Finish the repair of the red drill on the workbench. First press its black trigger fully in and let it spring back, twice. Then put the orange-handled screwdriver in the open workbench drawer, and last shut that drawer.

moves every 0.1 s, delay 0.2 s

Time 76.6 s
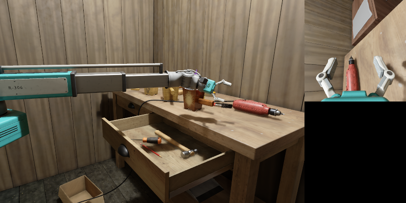C515 R576548460587527459463591483065e510534473

R459512479535498496500
R461513482536498498500
R465512486534499500500
R468511489531499502500
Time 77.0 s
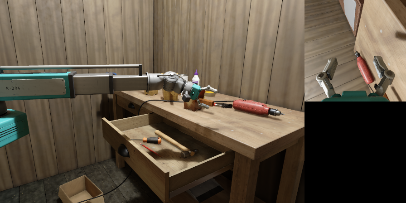C515 R558553450590538479470590533065e490534455

R470511492529499504500
R471510493530499505500
R471509494530499506500
R472507495530499507500
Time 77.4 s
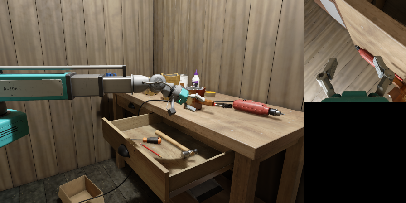C515 R543558446588548503465559573065e477534443

R472506497530499509500
R470504497532499510500
R467501495534499512500
R466499494534499513500
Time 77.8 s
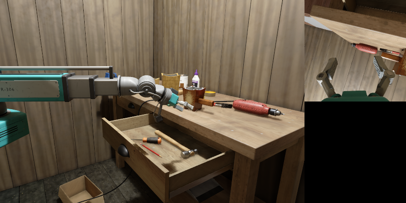C515 R531560444582552525460521589065e467534431

R466497493533500515500
R464495491533500516500
R463492490532500517500
R461491487531500519500
